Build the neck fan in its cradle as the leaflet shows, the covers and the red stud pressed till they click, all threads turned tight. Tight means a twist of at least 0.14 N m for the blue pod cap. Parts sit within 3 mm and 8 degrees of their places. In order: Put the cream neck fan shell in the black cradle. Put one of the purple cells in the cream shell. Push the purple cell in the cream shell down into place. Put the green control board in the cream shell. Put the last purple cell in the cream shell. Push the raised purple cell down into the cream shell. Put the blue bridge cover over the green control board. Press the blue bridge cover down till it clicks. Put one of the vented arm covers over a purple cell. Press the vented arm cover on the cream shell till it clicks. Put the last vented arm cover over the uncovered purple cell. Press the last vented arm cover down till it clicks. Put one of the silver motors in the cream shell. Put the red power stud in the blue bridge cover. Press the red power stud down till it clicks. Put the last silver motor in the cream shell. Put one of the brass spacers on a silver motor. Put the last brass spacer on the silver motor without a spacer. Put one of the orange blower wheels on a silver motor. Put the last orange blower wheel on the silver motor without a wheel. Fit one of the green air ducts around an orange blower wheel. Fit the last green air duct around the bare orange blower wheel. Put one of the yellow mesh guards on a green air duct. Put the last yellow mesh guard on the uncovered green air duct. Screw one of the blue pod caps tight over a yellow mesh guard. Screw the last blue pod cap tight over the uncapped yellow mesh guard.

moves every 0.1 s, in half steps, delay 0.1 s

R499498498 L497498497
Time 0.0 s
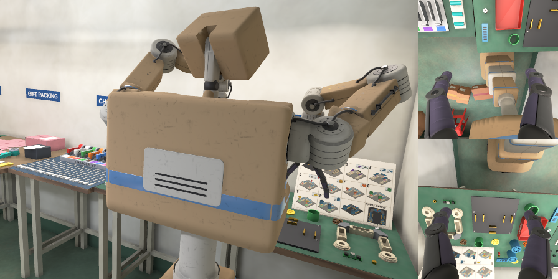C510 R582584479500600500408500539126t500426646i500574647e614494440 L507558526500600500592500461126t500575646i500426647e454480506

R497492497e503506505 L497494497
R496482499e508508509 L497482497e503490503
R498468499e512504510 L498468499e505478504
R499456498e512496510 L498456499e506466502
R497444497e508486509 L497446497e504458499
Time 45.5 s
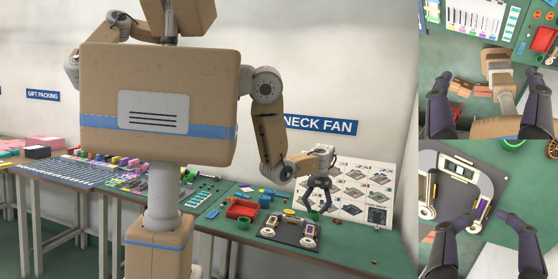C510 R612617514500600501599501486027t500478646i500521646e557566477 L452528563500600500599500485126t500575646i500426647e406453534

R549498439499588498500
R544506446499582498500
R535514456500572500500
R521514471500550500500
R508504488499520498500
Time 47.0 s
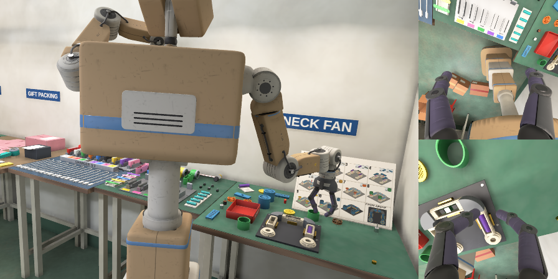C510 R617620523500600500571500430027t500478646i500521646e561566482 L438529562500600500600500499126t500575646i500426647e397453527

B503502575
B504501575
B504501571
B503501566
B502502555
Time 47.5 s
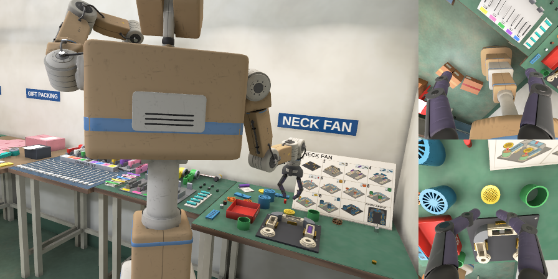C510 R595620563500600500587500451027t500478646i500521646e552566509 L412528553500600500597500525126t500575646i500426647e382453509

B502501543
B502501529
B501500515
B503500507
B509499510
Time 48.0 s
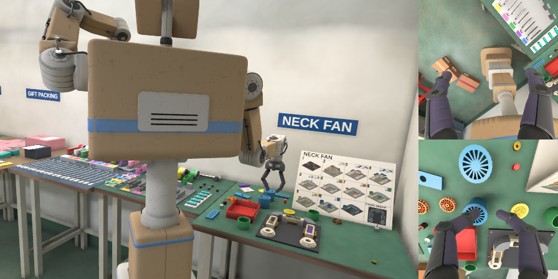C510 R582620578500600500592500462027t500478646i500521646e544566521 L401528546500600500593500536126t500575646i500426647e376453497

B518498517
B526497525
B533497533
B537496538
B541496540
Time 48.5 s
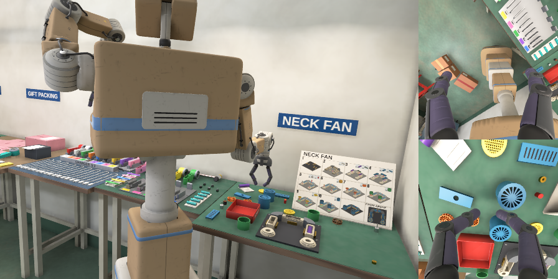C510 R568620601500600500595500470027t500478646i500521646e537566537 L391529553500600500590500544126t500575646i500426647e371453501

B540496540
B539497539
B535497535
B530497530
B522498522
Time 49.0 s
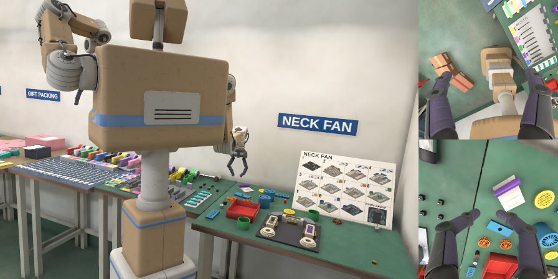C510 R541620633500600500599500483027t500478646i500521646e519566566 L373529561500600500583500556126t500575646i500426647e360453506

B513499513
hold
hold
hold
hold
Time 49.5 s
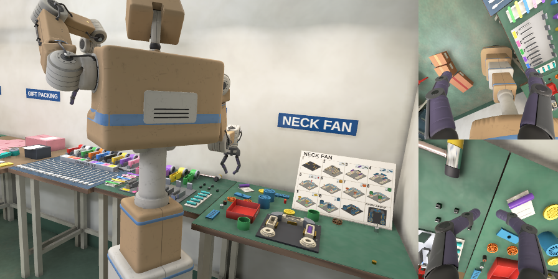C510 R535620639500600501599500487027t500478646i500521646e513566574 L369528562500600500581500559126t500575646i500426647e357452508

hold
R521490498500526500500
R549484495500554500500
R575492492500576500500
R585506493500592500500 L502496494
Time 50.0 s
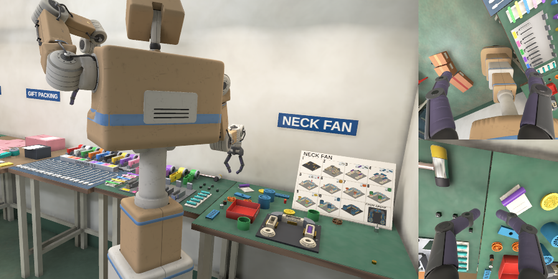C510 R542619639500600500593500462027t500478646i500521646e515565576 L369529562500600500581500559126t500575646i500426647e357453508

R576532495500596500500
R555552495501588498500
R526552495501564498500
R509540496501540498500
R501522496501518498500
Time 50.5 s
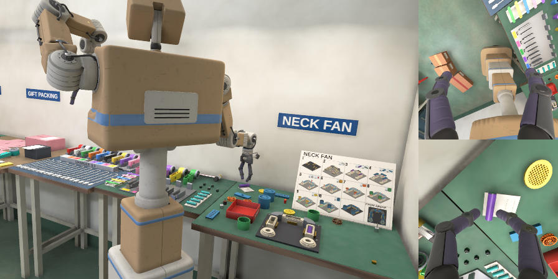C510 R556628638499600500546500411027t500478646i500521646e521561581 L369528562500600500581500559126t500575646i500426647e357453508

hold
hold
R499496498
hold
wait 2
R498496499
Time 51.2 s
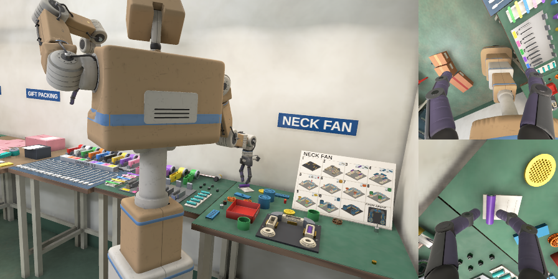C510 R557632638500600500539500408027t500478646i500521646e521560582 L369528562500600500581500559126t500575646i500426647e357453508

hold
hold
hold
R496506491
R496516484
R498522487
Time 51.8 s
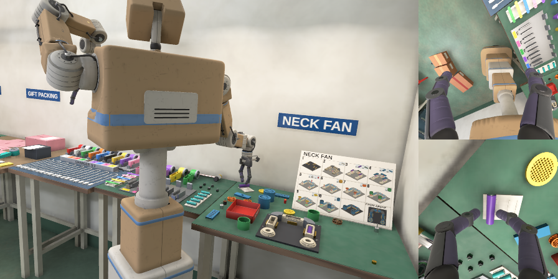C510 R556633638500600500539500408027t500478646i500521646e521561582 L369528562500600500581500559126t500575646i500426647e357453508

R498520493
R499512498
hold
hold
R499496498t500504500i500496500
hold
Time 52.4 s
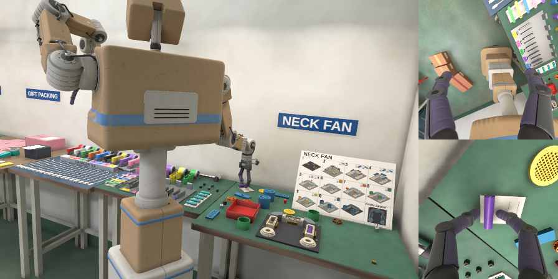C510 R556637637500600500539500408027t500478646i500521646e520561582 L369528562500600500581500559126t500575646i500426647e357453508

hold
Rt500504500i500496500
Ri500496500
Rt500504500i500496500
Rt500501500i500497499
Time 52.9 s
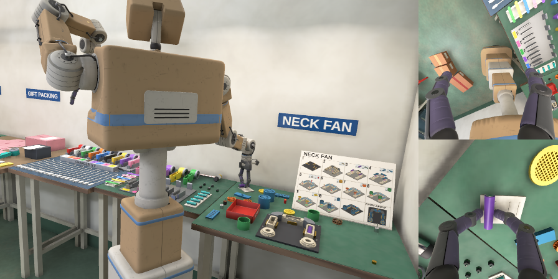C510 R556637637500600500539500408017t500484646i500517646e520561582 L369528562500600500581500559126t500575646i500426647e357453508

Rt500506497i500489495
Rt500511495i500480491
Rt500514494i500478490
Rt500514494
Rt500515494
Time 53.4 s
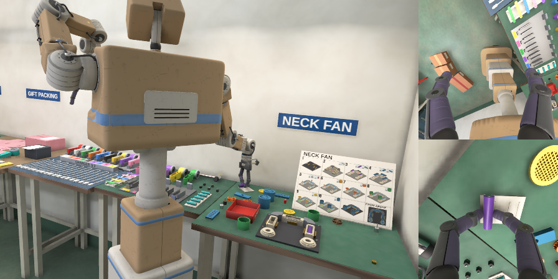C510 R556637637500600500539500408012t500485645i500514645e520561582 L369528562500600500581500559126t500575646i500426647e357453508

hold
hold
R499482496
R499466496500496500500
R498446491500480500500
R497430481500462500500
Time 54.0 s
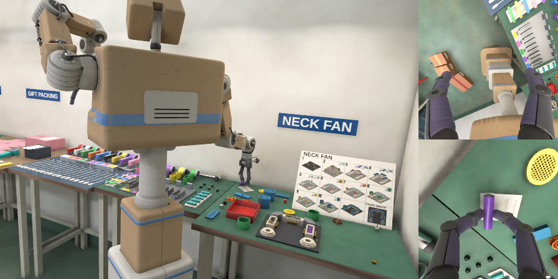C510 R556634637500600500540500409012t500486645i500514645e520561581 L369528562500600500581500559126t500575646i500426647e357453508

R497424453500446500500
R493430423500434500500
R491456400499432502500
R492482390498434501500e461528426
R493504398498440499500
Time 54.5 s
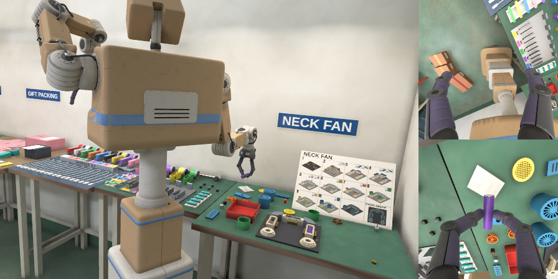C510 R554618620500600501582501443012t500486645i500514645e518568565 L369528562500600500581500559126t500575646i500426647e357453508

R496514420498450499500
R497512453498470501500
R499504483
hold
hold
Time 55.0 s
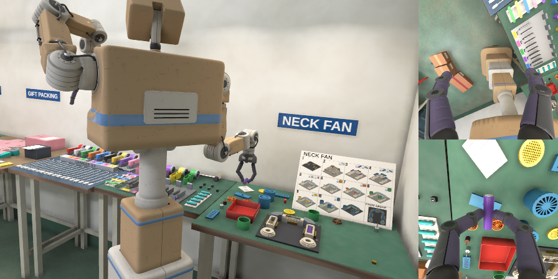C510 R553620606500600500595500469012t500486645i500514645e510572555 L369528562500600500581500559126t500575646i500426647e357453508

hold
B500501493
B501504479
B501507464
B501509451
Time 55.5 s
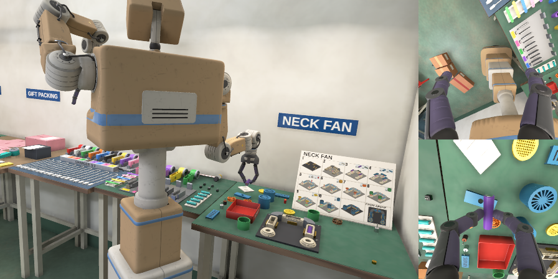C510 R556620602500600500594500465012t500486645i500514645e511571553 L371528565500600500583500556126t500575646i500426647e357453510

B501510441
B502511433
B502513426
B502513426
B502512428
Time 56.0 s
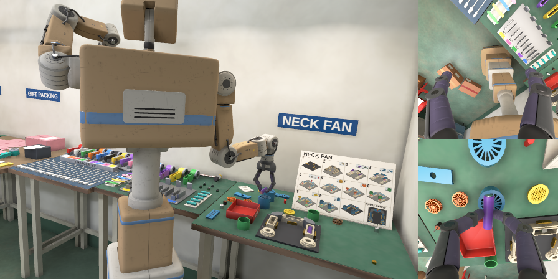C510 R572620571500600500583500444012t500486645i500514645e516571535 L383528580500600500594500534126t500575646i500426647e356453529

B502511433
B501511440
B501509453
B501506466
R499496498 B501503480
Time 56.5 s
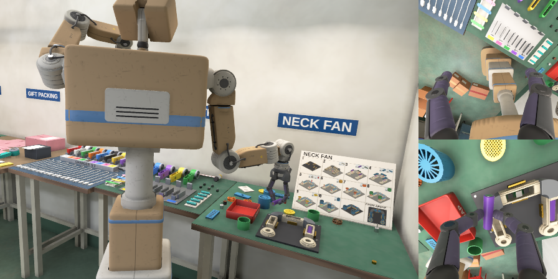C510 R579620541500600500569500427012t500486645i500514645e517571517 L396528590500600500599500513126t500575646i500426647e360453547

hold
hold
hold
hold
R482492474500484500500
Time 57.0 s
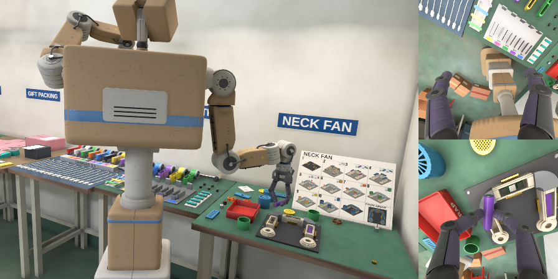C510 R580620538500600500567500426012t500486645i500514645e517571514 L398528591500600500599500511126t500575646i500426647e361453550

R466490451500466500500t500515493i500480492
R458510436500454500500
R457534438500448500500
R474544459500460500500
R488540482500476500500
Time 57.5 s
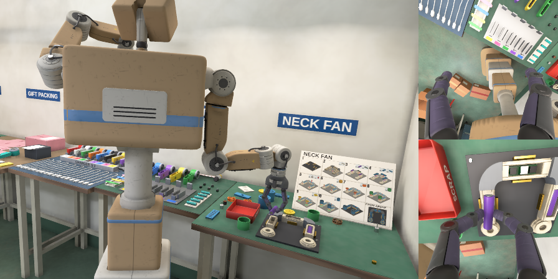C510 R571624526500600500588500453012t500486645i500514646e506572512 L398528591500600500599500511126t500575646i500426647e361453550

R497524495500490500500
hold
hold
R497496497501500498500
hold
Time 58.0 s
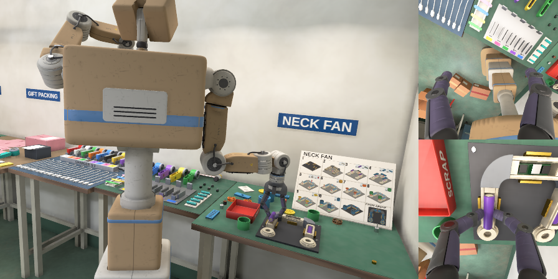C510 R571629525500600500591500460012t500486645i500514646e504572512 L398528591500600500599500511126t500575646i500426647e361453550

hold
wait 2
R501496496
hold
hold
R499498498
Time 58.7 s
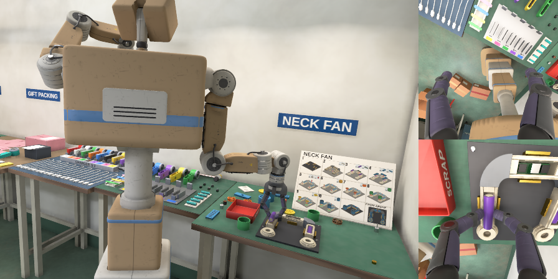C510 R571629524500600501591500460012t500486645i500514646e504572512 L398528591500600500599500511126t500575646i500426647e361453550

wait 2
R499500498
R498502499500498500500
R498506499
R499508498500500500500
hold
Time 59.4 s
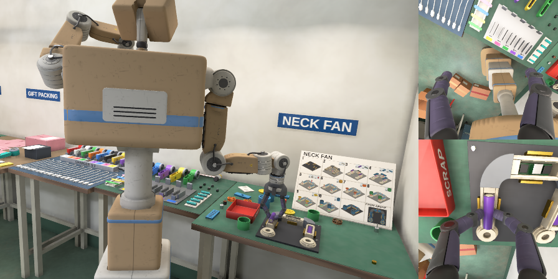C510 R571630524500600500592500460012t500486645i500514646e504572511 L398528591500600500599500511126t500575646i500426647e361453550

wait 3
Rt500511495i500484494
Rt500504498i500495498
Rt500499500i500501500
Rt500497500i500503500
Rt500496500i500505500
Ri500503500
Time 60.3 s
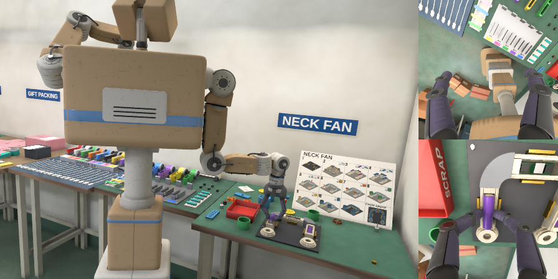C510 R571631524500600500592500460016t500484645i500516646e504572511 L398528591500600500599500511126t500575646i500426647e361453550

Ri500503500
Rt500498501
R498496499i500502501
R498484499
R499472498500496500500t500505500i500496500
R499476498500476500500i500495500
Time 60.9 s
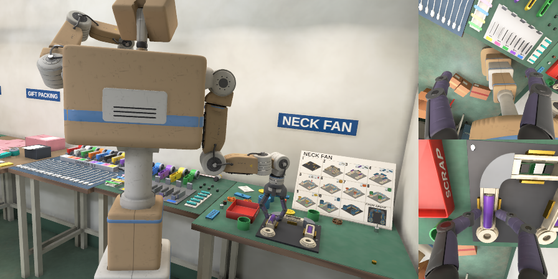C510 R571630525500600500592500460025t500479646i500521647e504572511 L398528591500600500599500511126t500575646i500426647e361453550

R499490498500450500500t500505500i500495500
R499496498500426500500t500505500i500495500
R499496498500410500500t500505500i500495500
R501494498500400500500t500505500i500495500
R499494498500398500500t500505500i500495500
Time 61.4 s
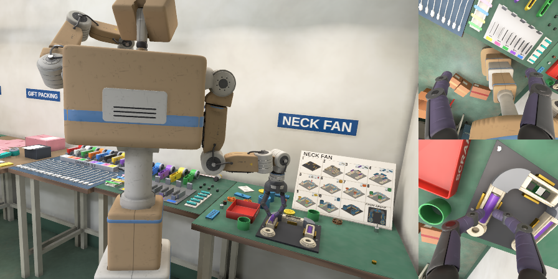C510 R571627524500600500600500510010t500487646i500514647e505572514 L398528591500600500599500511126t500575646i500426647e361453550

R498494499500400500500t500505500i500495500
R499494498500404500500t500505500i500495500
R499496498500416500500i500495500e509498521
R499498498500430500500t500503499i500494498
R499504498500460500500t500510495i500484492
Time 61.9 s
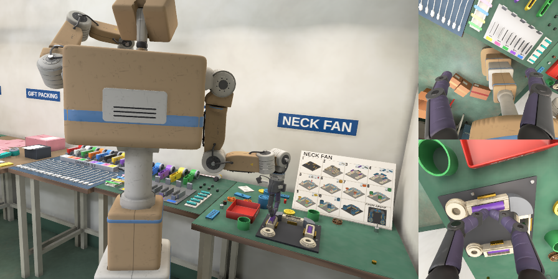C510 R571627524500600500555500583000t500494646i500508647e506572519 L398528591500600500599500511126t500575646i500426647e361453550

R499510498t500506498i500492497
R499512498t500504499i500494498
R498514499t500507497i500490496
R498518499t500515492i500479488
R499520498t500522487i500469480
